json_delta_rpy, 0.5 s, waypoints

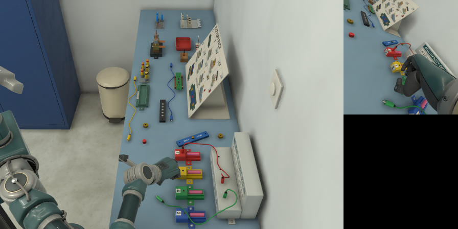R 505 -216 66, 22 6 -97, 94 25 23, 12, tips 17 28 106, 17 66 108, 6 43 74, -10 40 66, -22 39 60. Base. Camera 137 -803 1040, 39 61 -69, 84 -54 1

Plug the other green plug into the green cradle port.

{"arm": {"position": {"x": -53.1, "y": -40.4, "z": -54.5}, "rotation": {"roll": -1.3, "pitch": 3.8, "yaw": -13.9}, "thumb": {"thumb_x": 0.0, "thumb_y": -0.7, "thumb_z": -0.3}, "index": {"index_x": -0.2, "index_y": -0.4, "index_z": -0.1}, "middle": {"middle_x": 0.0, "middle_y": 0.3, "middle_z": 0.2}, "ring": {"ring_x": -0.1, "ring_y": 0.0, "ring_z": -0.1}, "little": {"little_x": 0.4, "little_y": 0.5, "little_z": -0.4}}, "base": {"forward": -0.1, "left": 0.1, "turn_left": 0.0}}
